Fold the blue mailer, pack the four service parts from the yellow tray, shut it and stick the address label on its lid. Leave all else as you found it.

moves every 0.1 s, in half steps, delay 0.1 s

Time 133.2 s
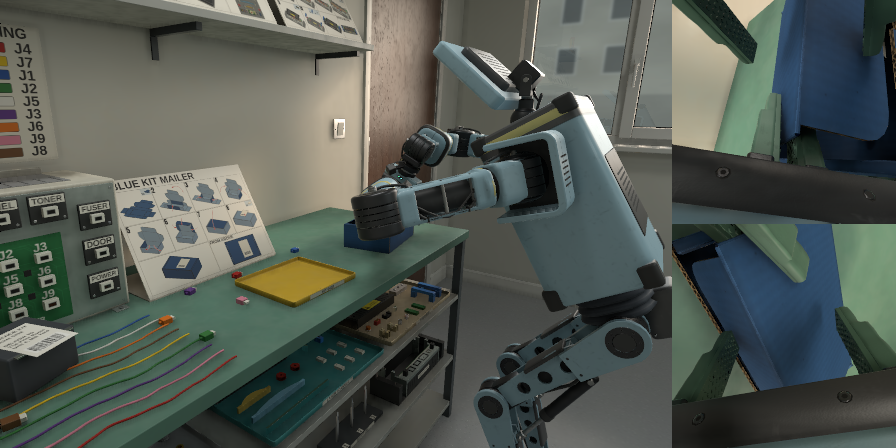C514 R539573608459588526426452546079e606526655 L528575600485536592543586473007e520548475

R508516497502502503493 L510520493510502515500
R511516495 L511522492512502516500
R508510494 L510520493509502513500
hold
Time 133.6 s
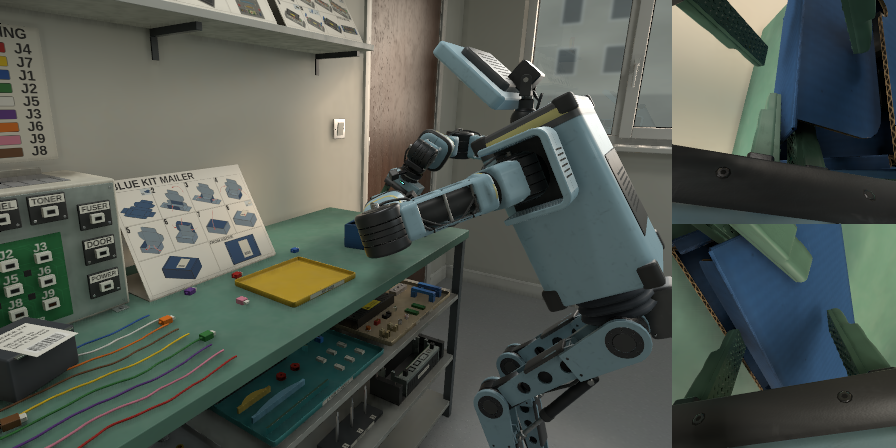C514 R541576606459587527426451546073e606527656 L530578599482527595532592480007e523555473

R498498501
hold
hold
hold
R510502498500494503507
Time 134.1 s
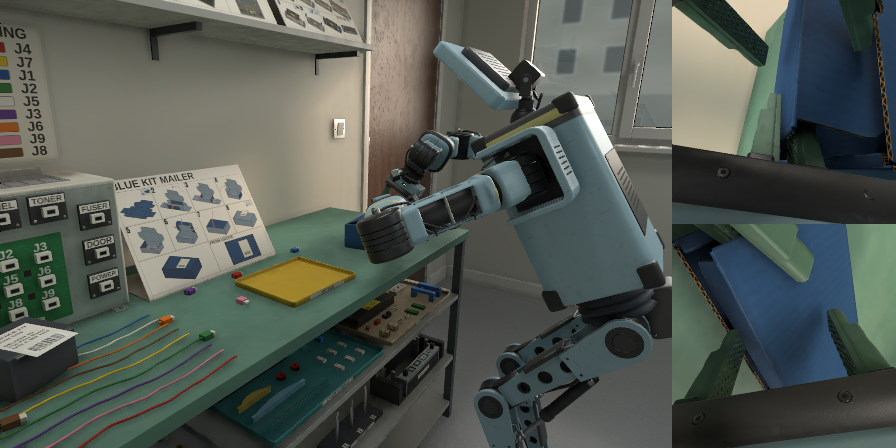C514 R541577606459587527426451546073e606528655 L530578599482526595531593481007e524558473

R524510493500488503515
R532514490500486500500e514500517
R531512488500486500500 L502506499497500500509
R519506492500490500500 L502504499
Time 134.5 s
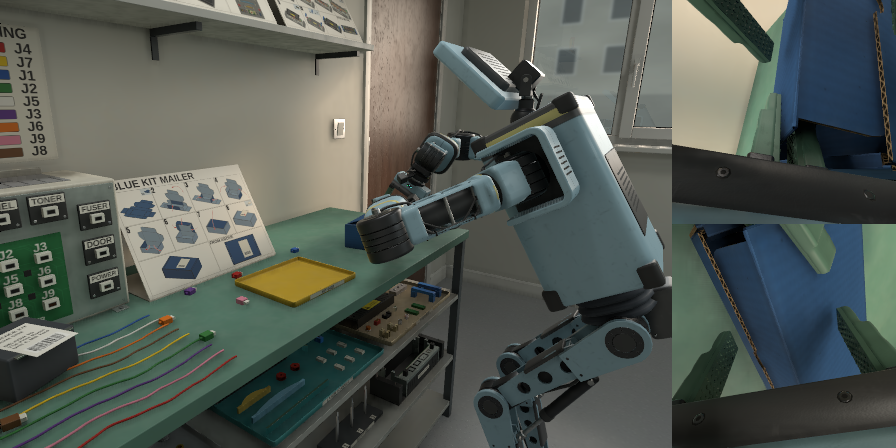C514 R546579604456587524423450541088e608528658 L530578599482526595531593481007e524558472

L498498497
R500500500 L486496476
L474498450
L464498428
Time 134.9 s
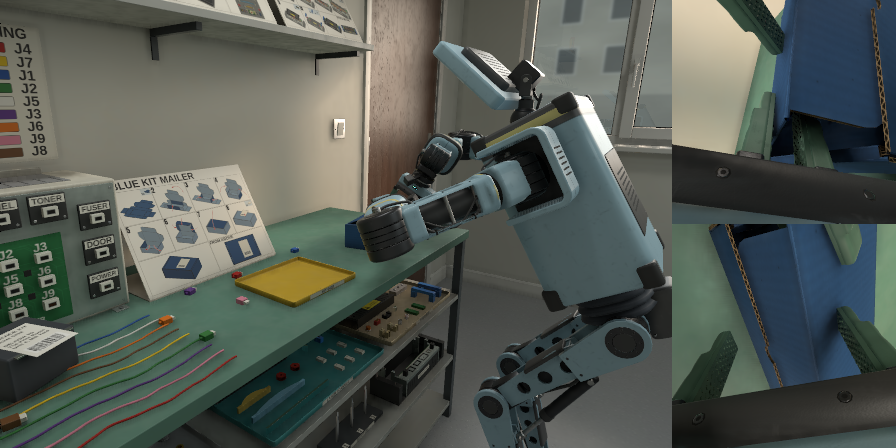C514 R548579604455587522422450537088e609528659 L529578597482527595531593479016e524556470

R500504500 L461496420
R503512498 L475498447
R507524495 L493500483
R509536496
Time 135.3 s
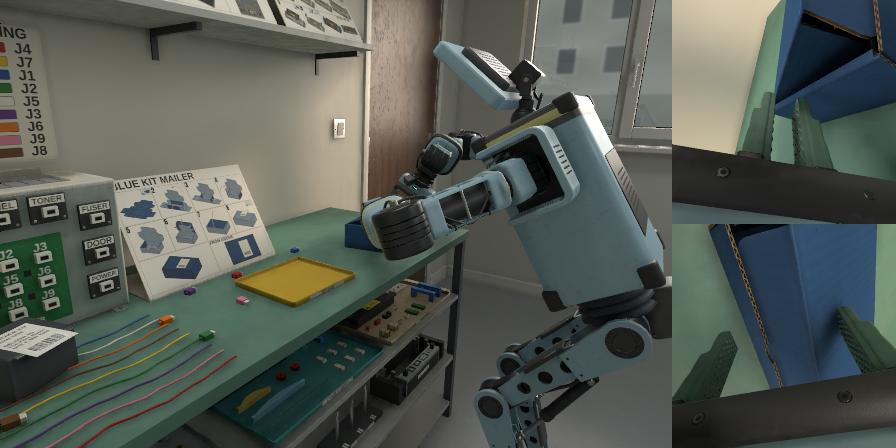C514 R548580603455586522422450537088e609529659 L522577582482527595531593480016e530550455

R508542497
R505542497
R503536498
R502526499
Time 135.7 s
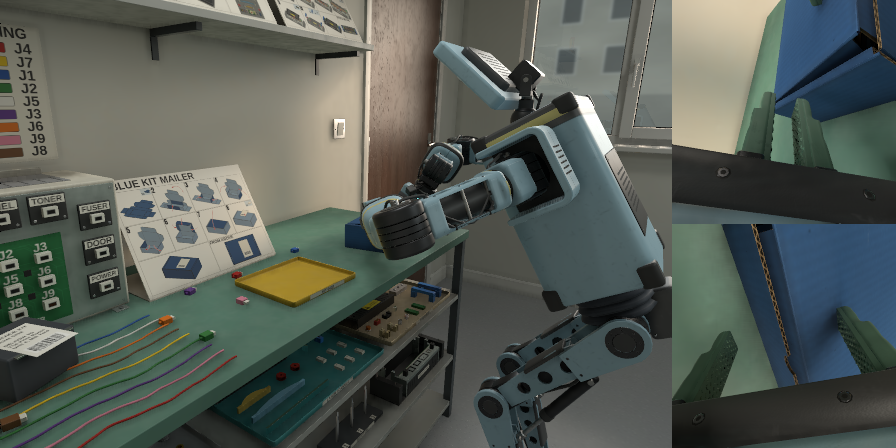C514 R550588603455586522422450537088e609534659 L522578582482527595531593480016e530550455

R502514499
R502508499
hold
hold
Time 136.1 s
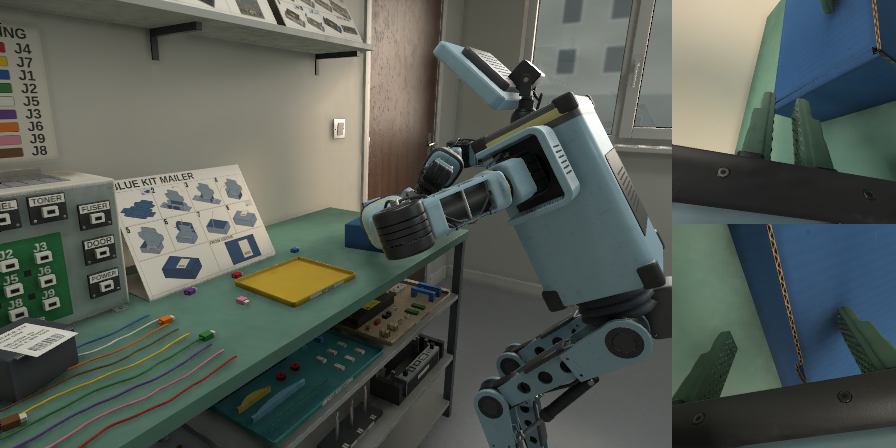C514 R550591603454586522422449537088e609536659 L522577582482527595531593480016e530550455

E508498
E532492
E561484
E582479
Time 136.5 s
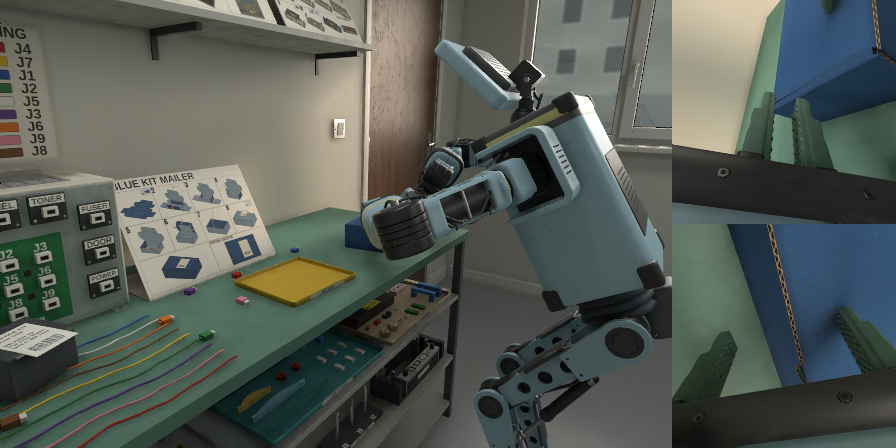C514 R550591603454586522422449537089e609536659 L522578582482527595531593480016e530550455

E582479
E560485
hold
L498500500
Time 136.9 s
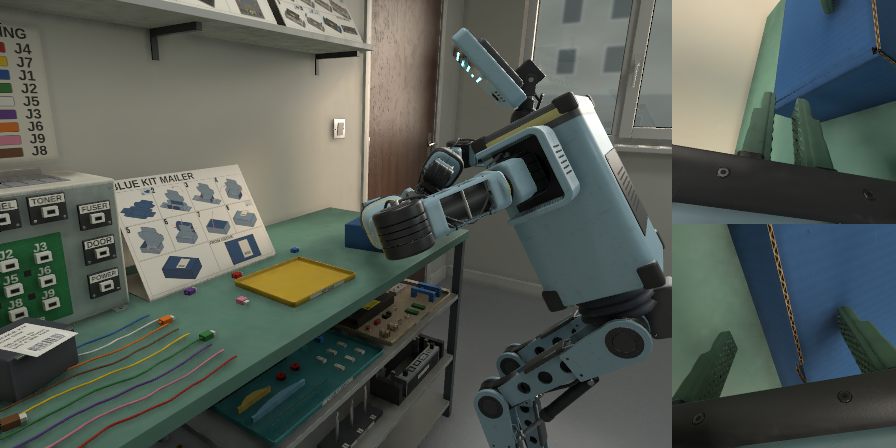C514 R550591603454586522422449537089e609536659 L522578582482527595531593480016e530550455

hold
hold
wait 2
R502486500 L480500482495496503500
R505468505499500496494 L455500460489490508503
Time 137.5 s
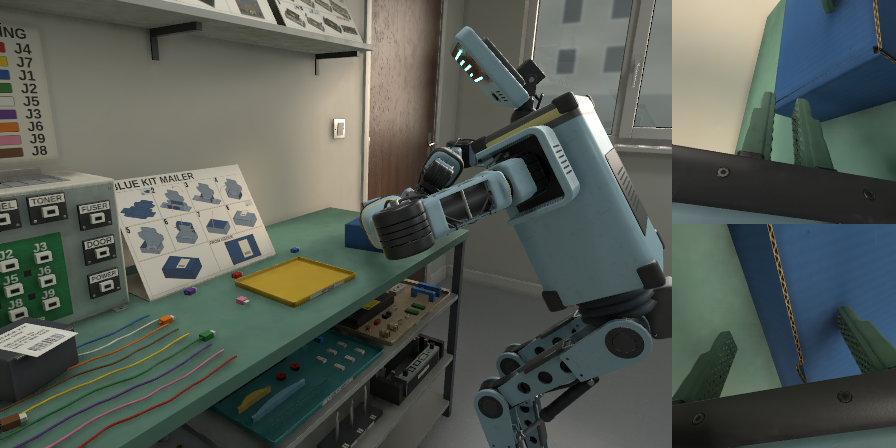C514 R550591603454586522422449537089e609536659 L522578582482527595531593480016e530550455

R518458531498500498500e528470529 L432496436486484511500
R536462558498500498494e556470554 L419498418482480512500
R550462578498498498500e578476566 L413496411480480510500
R556458587498498498493e598476572 L413496409481478508503
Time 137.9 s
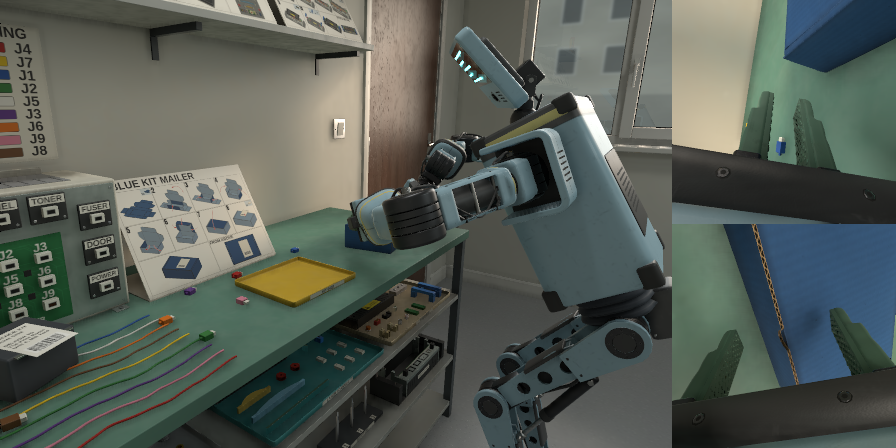C514 R554584609455587521422451538076e615530665 L509577569470535589527592473019e535541446

R557460591498498500500e607476565 L417498408483478505500
R557462591500498500493e614484559 L418500406485478505500
R557464593500496500500e617488546 L420498404486478503500
R557466593500498500493 L421498401488478500503
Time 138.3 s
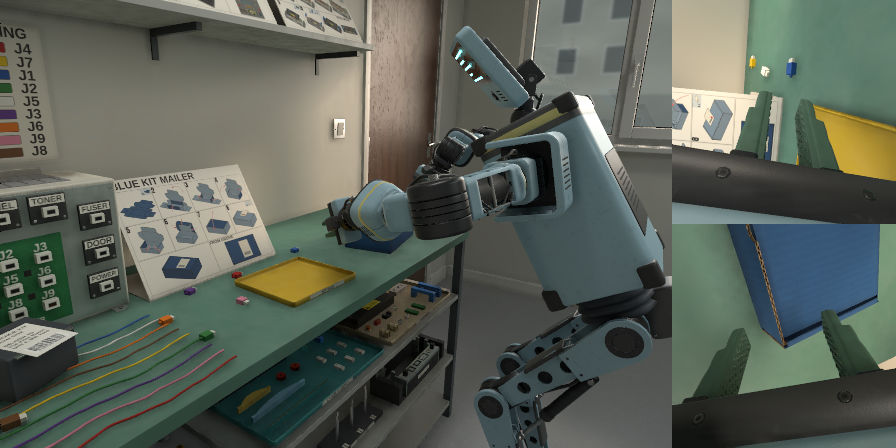C514 R568574631455587519421451536062e645525682 L488577546453545576529589465022e545534435

R557468593 L423498399490478500500
R557470593502500500493 L425498399492478500500
R559468594504502499500 L424498395493478497500
R559472590504504499497 L428498396495480497503
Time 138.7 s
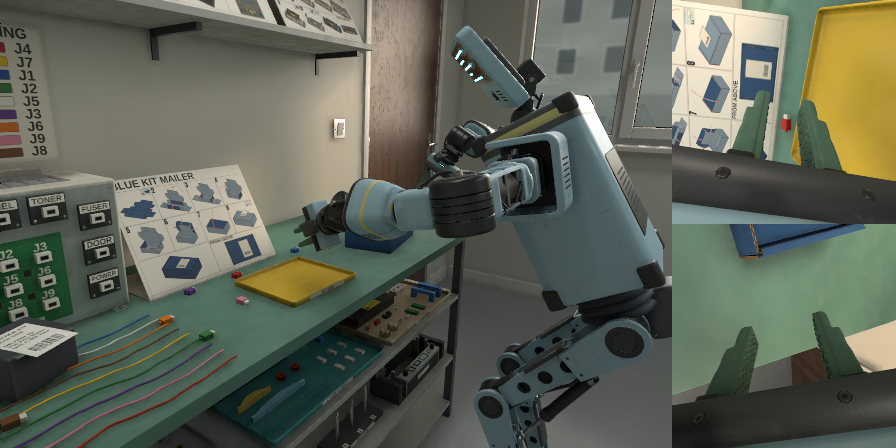C514 R579567649454587518421451536048e665525686 L474576526443550565534587464025e551533431

R546476577504504499500 L430498396495480497500e518498486
R533482555502506500500e554496493 L432498393496480499500e515504491
R518490527 L434498391496480499500
L437498390495480497503
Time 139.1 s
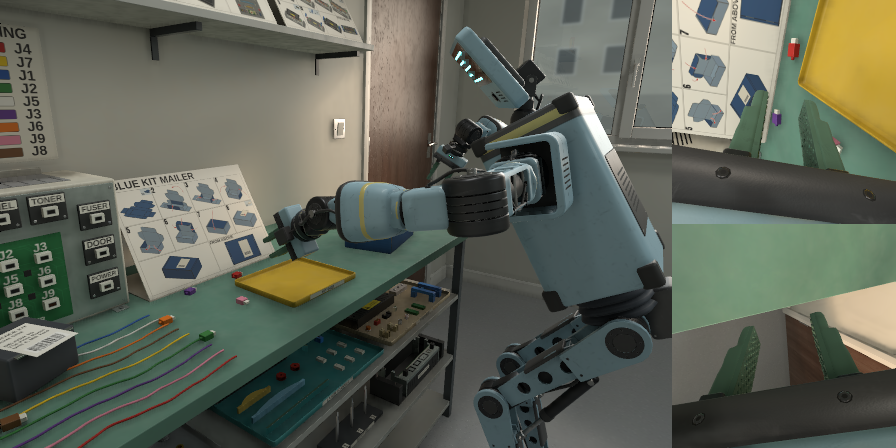C514 R590562666455586522422450538045e685525685 L457576500434553553542585467028e555532429

R498502500 L440496392495482497500
L439494390498484498500
L441492389498486498500
L446490392498488498503
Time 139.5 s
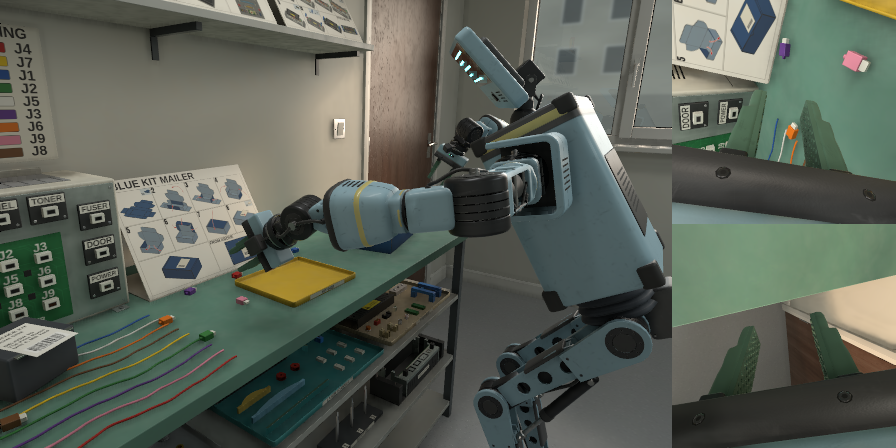C514 R590562666455587522422450538045e685525685 L445575479430556544547583471031e555532429

L457488417498492498500
L472490442498494498500
L486494470
hold
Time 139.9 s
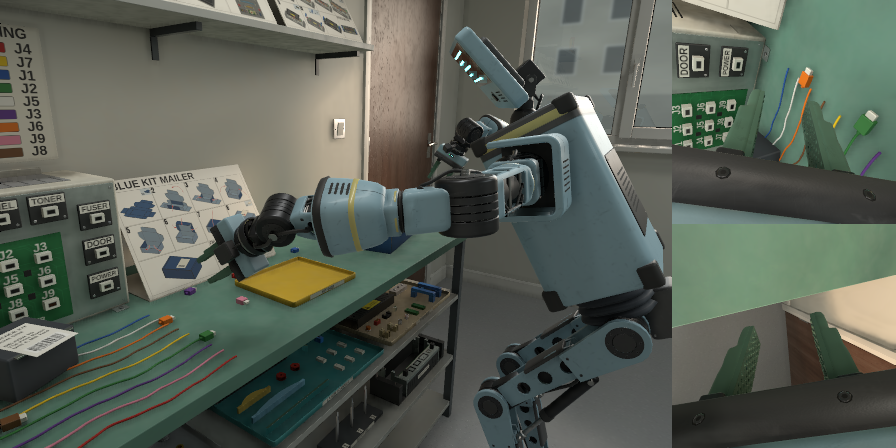C514 R590562666455587522422450538045e685525685 L436572460428557539550582473034e551532431

L498498498
hold
L500500500
hold
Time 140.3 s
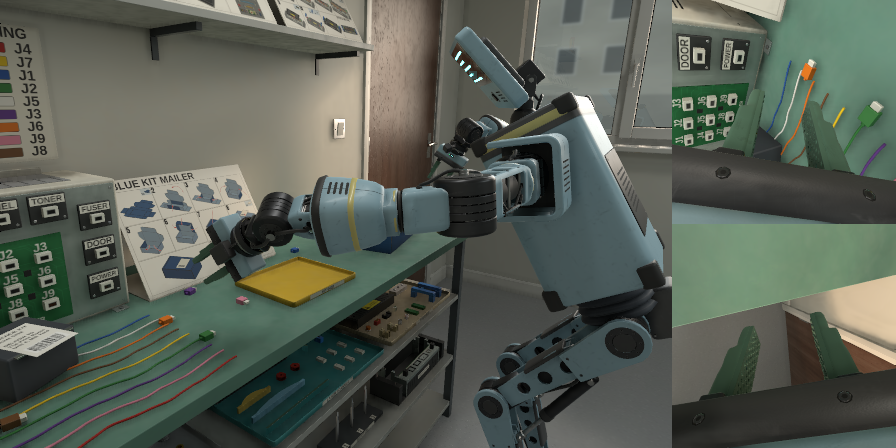C514 R590562666455587522422450538045e685525685 L435572459427557538550582473034e551533431

hold
B500501500
B500505500
R500500500 B500509501
B501514501
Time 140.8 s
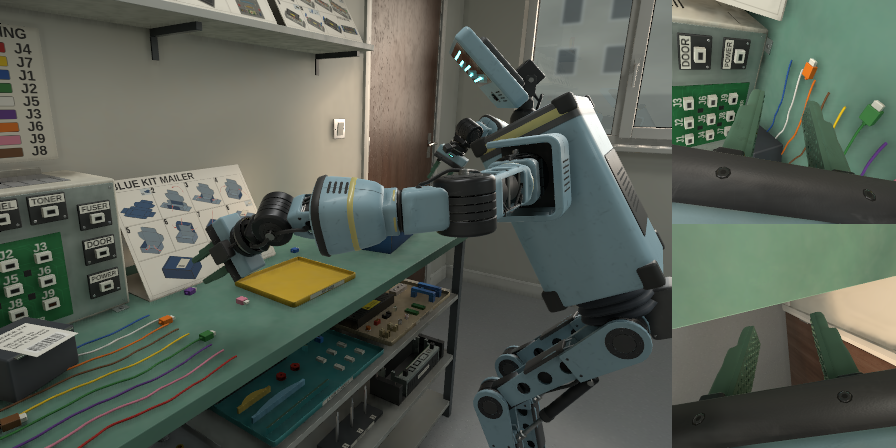C514 R590562665455587522422450538045e684525684 L435572458427557538550582473034e550533431

B501519501
B501524501
B501527501
B501530502
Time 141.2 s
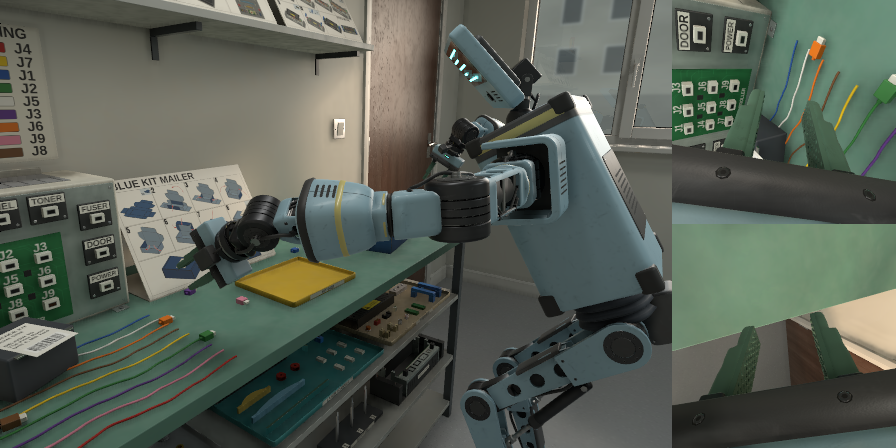C514 R584562658455587521422450537045e679525678 L429572450427557538551582473034e546533424

B501532502
B501534502
B501536502
B501536502
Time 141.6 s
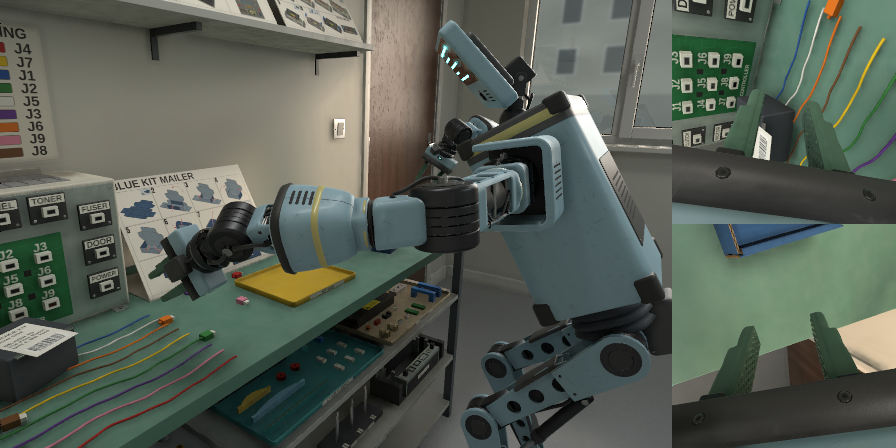C514 R574562646455587521422450537045e670525667 L421572437427557537551582473034e538533412

B501535502
B501535502
B501533502
B501532501
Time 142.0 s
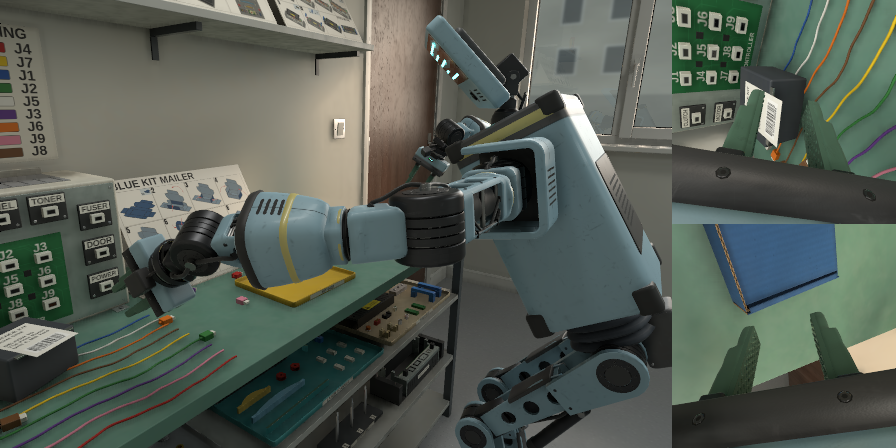C514 R564562633455587521421450537045e659525654 L412572422427557537551582474034e529533398

B501529501
B501525501
B501521502
B501517501
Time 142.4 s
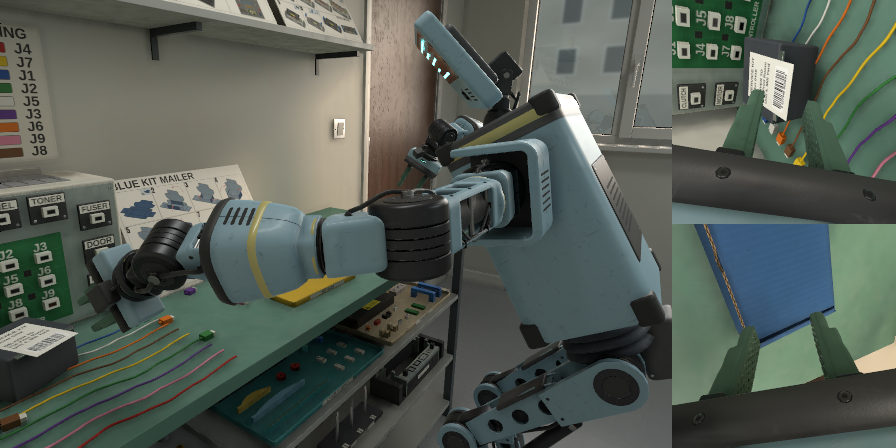C514 R556562622455587521421450536045e651525644 L405572412427557537551582474034e522533388

B500513501
B500508500
hold
hold
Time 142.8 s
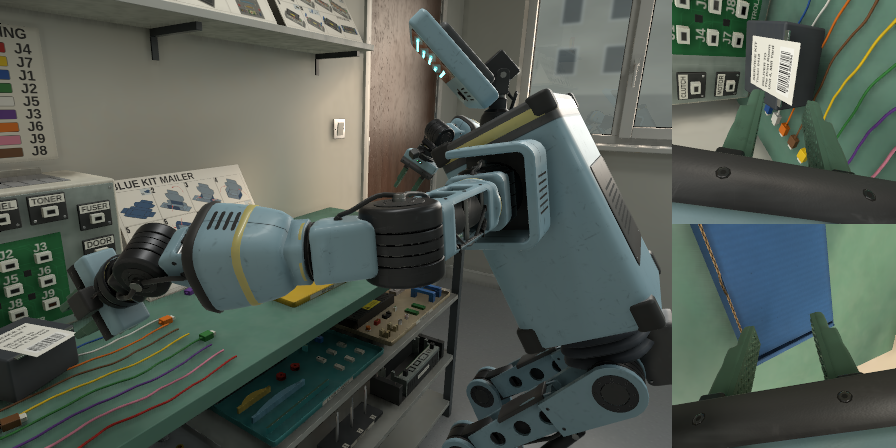C514 R553562618455587521421450536045e647525639 L403572407427557537551582474034e519533382

hold
hold
hold
hold
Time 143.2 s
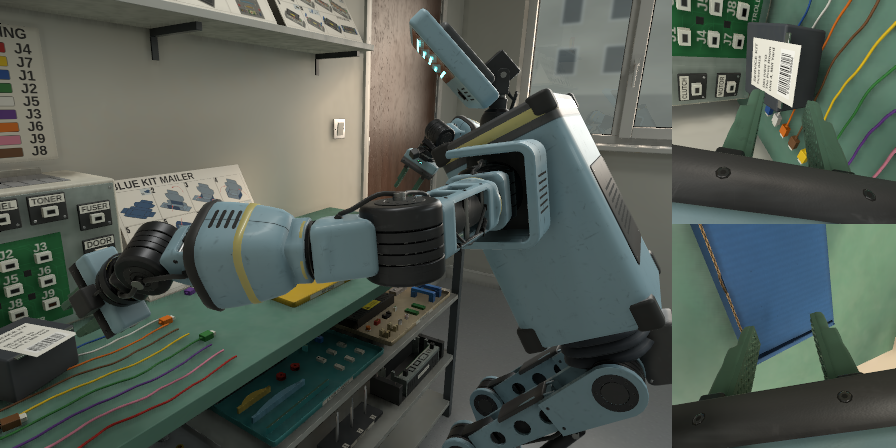C514 R553562618455587521421450536045e648525639 L403572408427557537551582474034e519533383

hold
L488514502500502500500
L472530505
L463542509500504500500
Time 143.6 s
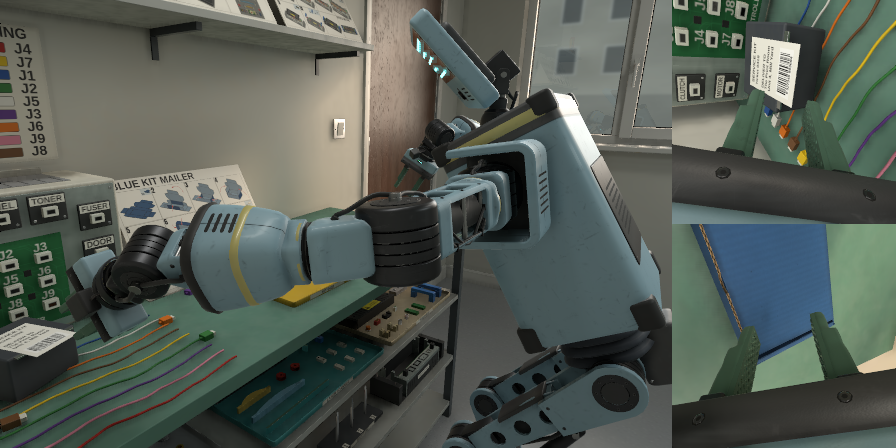C514 R554562618454587521421450536045e648525639 L401574408427557537551582474034e518533383

L459546511
L464542512
L470538513
L472528515
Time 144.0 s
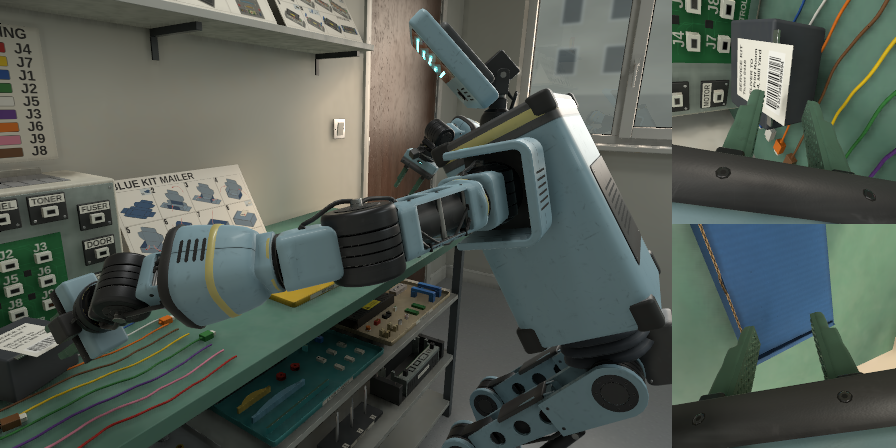C514 R553562618455587521421450536045e648525639 L392583410428557539550582473034e508536391

L471516517
L482506511
L494502503
hold
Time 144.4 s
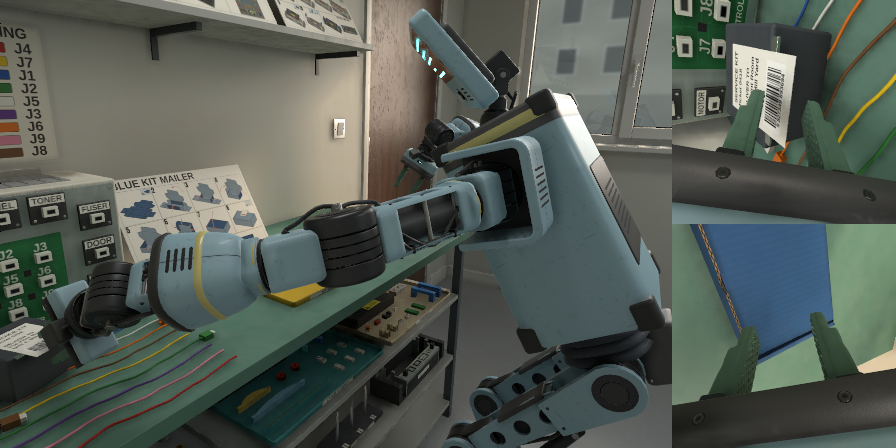C514 R553562618455587521421450536045e648525639 L388586413427557539550582473034e502539397

L500500500500500498466
L500500500
hold
hold
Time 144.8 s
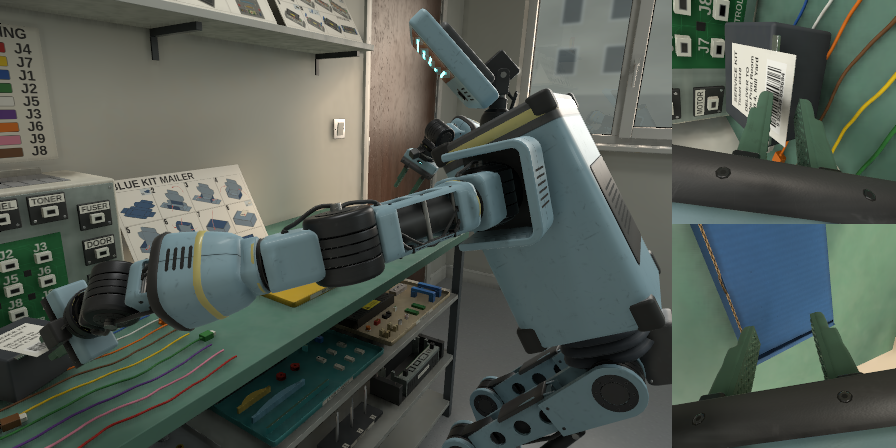C514 R553562618455587521421450536045e648525639 L388586413428558539551582473013e502539398

hold
L500514500498502498500
hold
hold
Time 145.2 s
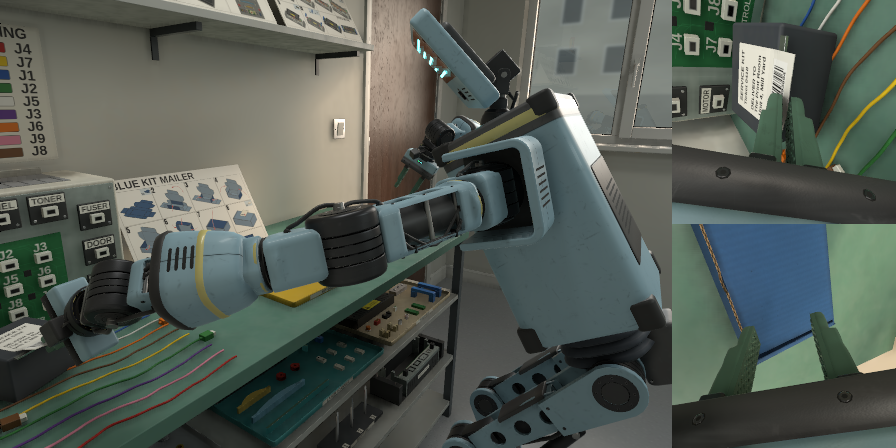C514 R554562618454587521421450536045e648525639 L388585413427555539549583475005e503539397

L500504500
L498496500
L500496500
L502498500
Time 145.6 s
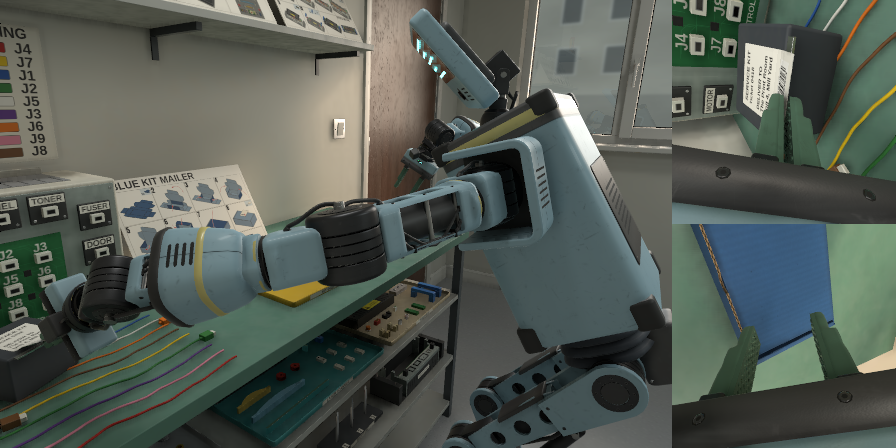C514 R553562618455587521421450536045e648525639 L387583413427556539550583475001e503538397

L502492500
L504488499
L504490497
hold
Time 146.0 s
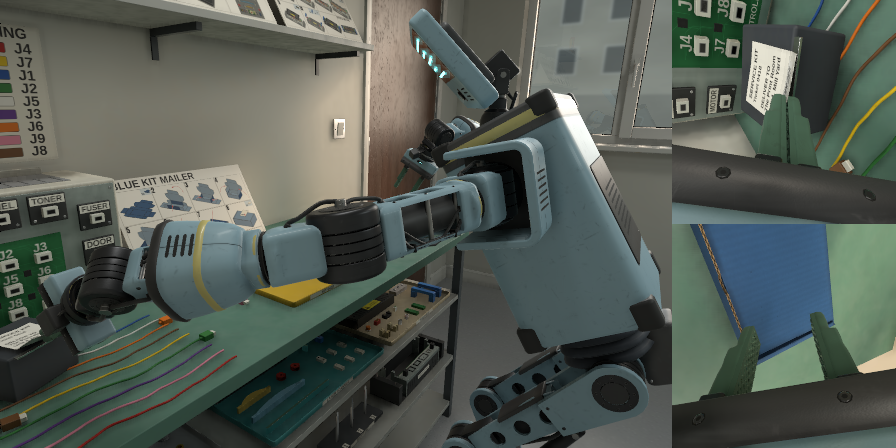C514 R553562618455587521421450536045e647525639 L388580413428557539550582473000e503538397

hold
hold
hold
L507466507
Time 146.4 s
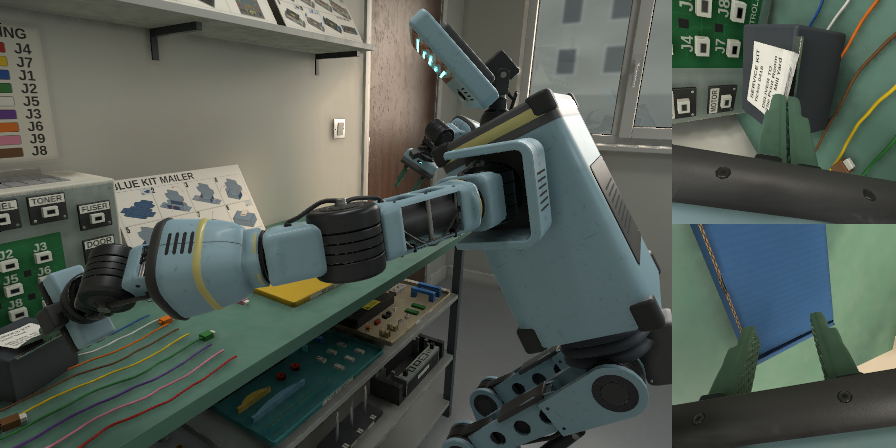C514 R553562618455587521421450536045e648525639 L388580413428557539550582473000e503537397

L517434513
L529420525
L536424542
L543438561
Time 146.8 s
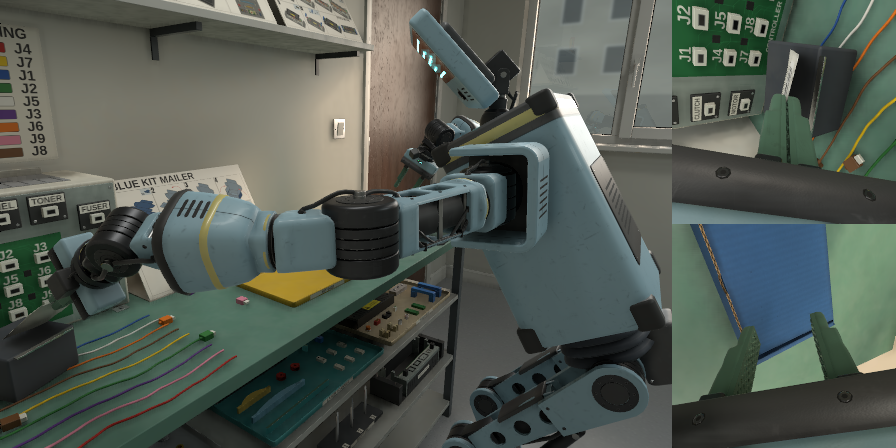C514 R553562618454587521421450536045e647525639 L392567417428557539551582473000e507534392

L547456573
L551474582
L552486588
L552496590502500500500
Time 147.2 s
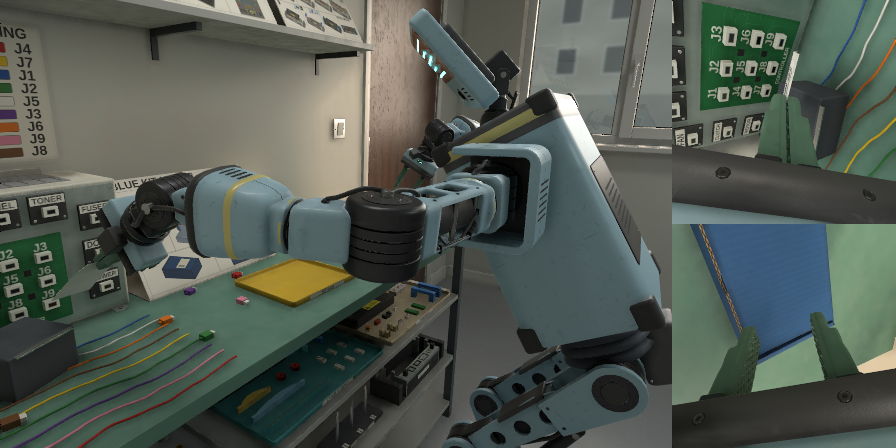C514 R553562618455587521421450536045e648525639 L403558434428558538551582472000e514532386

L553498594
L553498596
L556498598500500500500
L556496598
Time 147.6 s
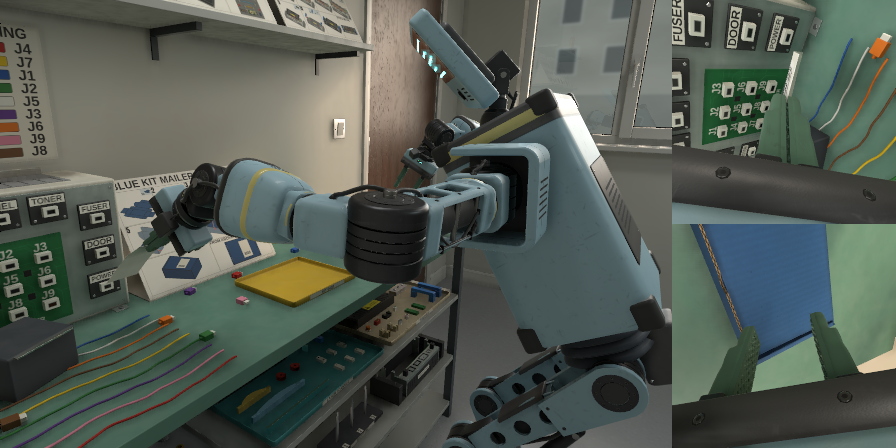C514 R553562618455587521421450536045e647525639 L415558455427557538551582473000e514532386

L558498599
Re500500498 L558498601e467496530
L559498603502498500500e458494538
L558498601e453494547
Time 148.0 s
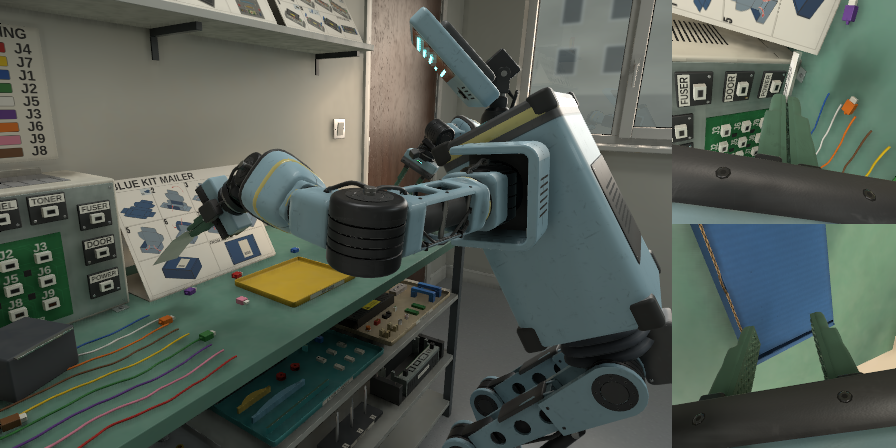C514 R553561618454587521421450536045e647525639 L428557477427557537550582473000e509532390

L559498603e450496553
L561496605500500498500e447494566
L561498605e445492579
L559498603e448488586
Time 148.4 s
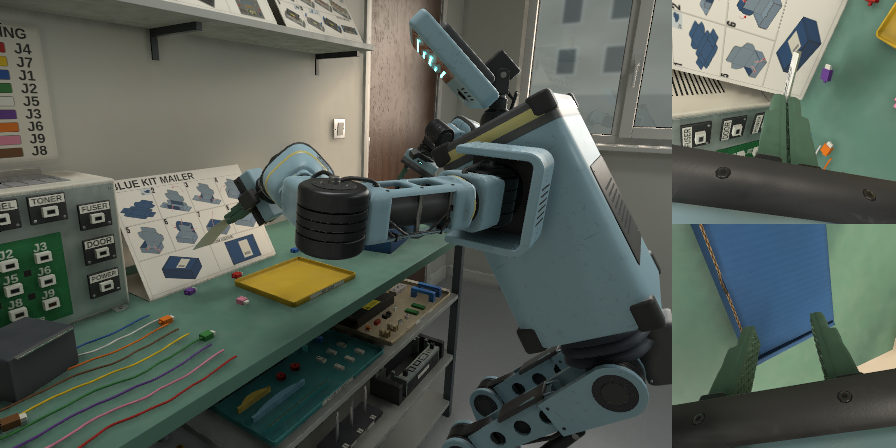C514 R553562618455587521421450536045e647526639 L441556500427557537551582474000e498531403

L561498603
L561496603
L561498603500498500500
L561498603e470490619
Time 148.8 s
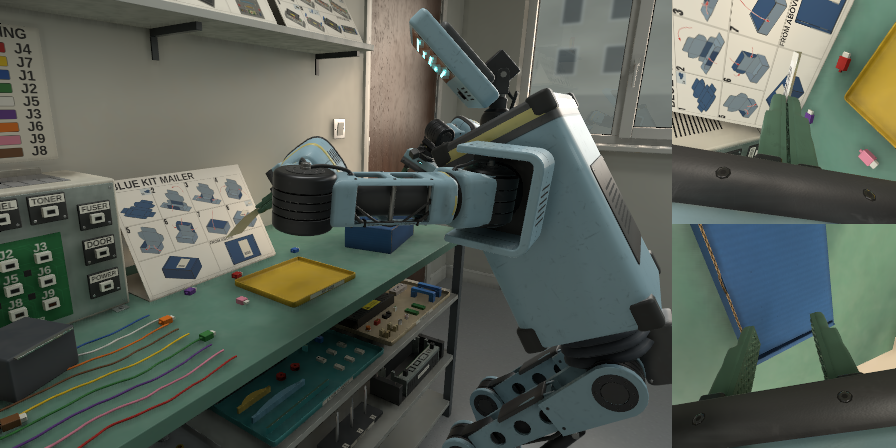C514 R553562618455587521421450536045e647526639 L454556523427557536551582474000e487529423

L558498601e482484619
L561496603
L563498603
L560500601
